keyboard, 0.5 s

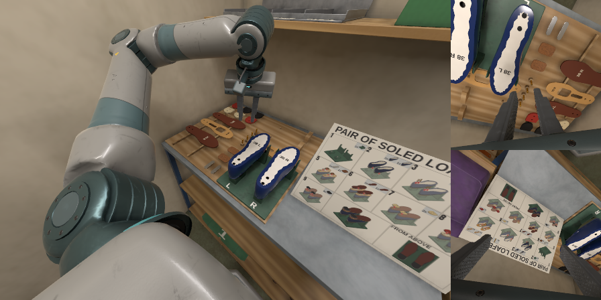R 405 154 31, 14 84 53, -97 0 26, 128. L 75 283 464, 8 94 34, -97 0 22, 30. Base. Camera 541, 0 69 72, 100 0 0

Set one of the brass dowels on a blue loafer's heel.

R> d1 L> a1 f20 w28 k2 e4 j1
